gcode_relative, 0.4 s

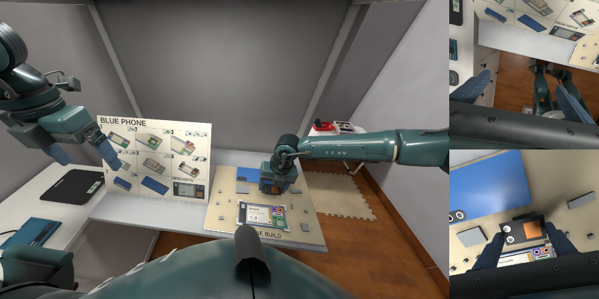R 445 -126 50, 0 0 -100, -4 -100 0, 71. L 290 324 306, 1 -1 -100, 0 -100 1, 110. Base. Camera 112 10 542, 73 9 -68, 13 -99 0

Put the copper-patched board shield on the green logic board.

T1 G91 G1 X-29.0 Y-5.8 Z7.1 A0.0 B-0.1 C-27.7 S68.8
